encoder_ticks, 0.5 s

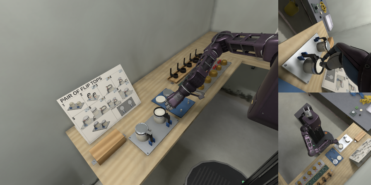R joints 78 33 -111 120 23 -40 24, 425 36 927, 45 1 -89, 7 100 4, 0, tips 13 32 104, 14 47 105, 5 37 60, -8 34 53, -18 33 48. Torso joints 738. Base. Camera 150 488 1512, 56 -51 -65, -74 -66 -12
2933,2422,780,3411,2315,1598,2324,0,13,32,104,14,47,105,5,37,60,-8,34,53,-18,33,48,738,0,0,2048

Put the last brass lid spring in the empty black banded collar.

2912,2385,790,3384,2312,1592,2344,0,13,35,103,13,44,104,5,37,60,-8,34,54,-18,33,48,737,0,0,2048
